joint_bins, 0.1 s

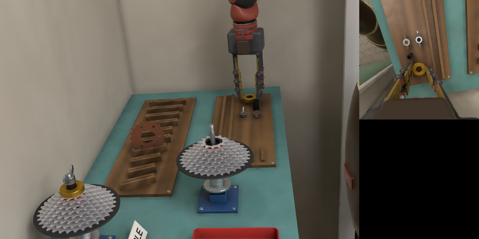R joints 50 4 70 69 0 37 -125, 369 -407 36, -1 0 -100, 97 -26 0, 40. Torso joints 251. Base. Camera 446 867 577, 9 -90 -43, -99 -4 -12

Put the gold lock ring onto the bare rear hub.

125 119 127 135 128 131 121 67 128 128 128 128
